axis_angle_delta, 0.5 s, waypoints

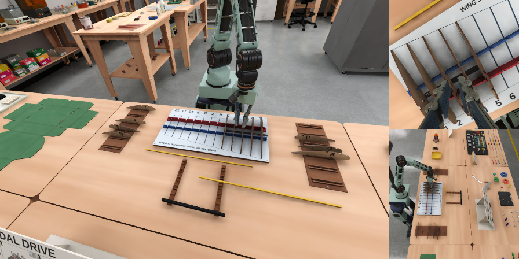R 378 154 77, -1 0 -100, -26 -97 1, 19. Base. Camera 1010 140 611, -70 -23 -68, -25 97 -7

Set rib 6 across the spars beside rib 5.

position: 3.5 14.7 0.0; rotation: 0.00 -0.01 -1.00 32.3
base: 0.0 0.0 0.0
